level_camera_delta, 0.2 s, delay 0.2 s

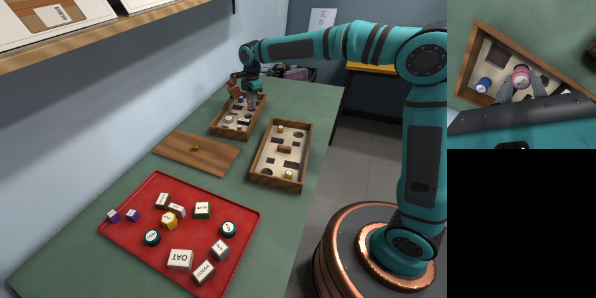R 91 528 911, 0 100 0, 40 0 -91, 34. Base. Camera 584, -5 66 75, 100 7 0

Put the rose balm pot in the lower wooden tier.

R500512500500500500490 B500500500
